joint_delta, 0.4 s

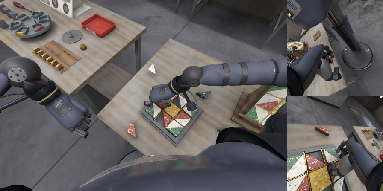R joints 61 64 -95 127 73 -38 -17, 341 -138 51, -3 1 -100, 20 98 0, 24, tips 17 20 107, 16 74 108, 6 44 73, -10 39 63, -21 38 57. L joints 73 59 -83 129 115 -79 -76, 283 163 167, 0 0 -100, 79 61 0, 22, tips 16 -21 106, 17 -73 107, 6 -44 74, -10 -40 66, -21 -39 59. Torso joints 779. Base. Camera 113 -16 612, 47 -12 -88, -24 -97 0

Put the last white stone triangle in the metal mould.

R559451552356703432319500t500500501i500500500m500500501r500500502l500500501 L500500500500500500500499t500500500i500500500m500500500r500500500l500500500 B500500500
